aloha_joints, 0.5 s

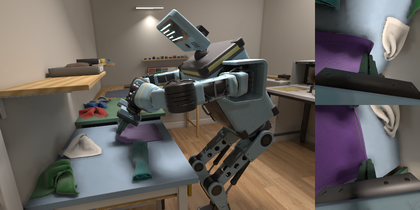R joints 114 33 -89 106 -131 66 -14, 608 -77 816, 57 22 -79, 81 1 59, 3. L joints 122 29 -99 104 51 -69 -6, 608 76 816, 58 -10 -81, 81 0 58, 2. Torso joints 311. Base. Camera 566 949 1162, -17 -95 -25, -98 19 -5
[2.125, 0.498, -1.720, 1.822, 0.891, -1.204, -0.108, 0.02, 1.983, 0.574, -1.550, 1.845, -2.279, 1.156, -0.248, 0.03, 0.311, 0.000, 0.000, 0.000]

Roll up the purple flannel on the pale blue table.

[2.101, 0.483, -1.730, 1.774, 0.832, -1.168, -0.110, 0.00, 1.959, 0.560, -1.559, 1.800, -2.341, 1.119, -0.247, 0.04, 0.311, 0.000, 0.000, 0.000]
